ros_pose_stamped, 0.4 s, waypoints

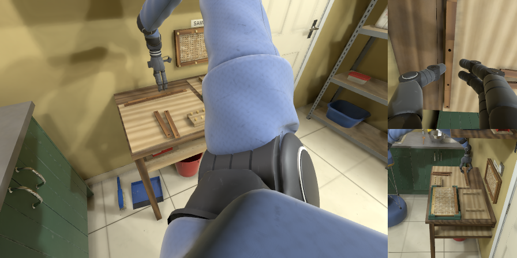R 691 -817 86, 0 -1 -100, -80 60 0, 28, tips 0 -26 176, 15 25 178, -15 25 178. Base. Head -63 42. Camera 93 -83 582, 34 -66 -67, -89 -45 0
pose: {position: {x: 0.6905, y: -0.8173, z: 0.0862}, orientation: {x: 0.449, y: -0.893, z: 0.001, w: 0.003}}
gripper: {position: 0.0284}
thumb: {thumb_x: 0.0000, thumb_y: -0.0260, thumb_z: 0.1762}
index: {index_x: 0.0152, index_y: 0.0247, index_z: 0.1776}
middle: {middle_x: -0.0152, middle_y: 0.0251, middle_z: 0.1778}
base: {forward: 0.0000, left: 0.0000, turn_left: 0.000}
head: {pan: -1.098, tilt: 0.729}

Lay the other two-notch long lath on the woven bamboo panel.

pose: {position: {x: 0.7148, y: -0.7996, z: 0.0591}, orientation: {x: 0.449, y: -0.893, z: 0.001, w: 0.000}}
gripper: {position: 0.0283}
thumb: {thumb_x: 0.0000, thumb_y: -0.0252, thumb_z: 0.1760}
index: {index_x: 0.0152, index_y: 0.0243, index_z: 0.1778}
middle: {middle_x: -0.0152, middle_y: 0.0253, middle_z: 0.1777}
